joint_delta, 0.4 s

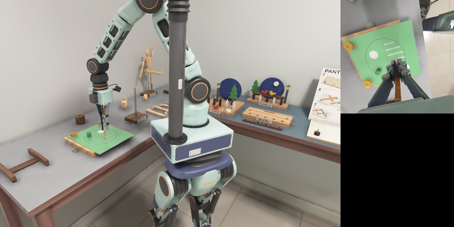R joints -86 22 -33 122 19 40 101, 246 336 981, 0 1 -100, -87 -49 -1, 7. Torso joints 409. Base. Camera -697 452 1438, 83 -40 -40, -43 -90 1

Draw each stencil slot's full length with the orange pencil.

R467487480528503491506493
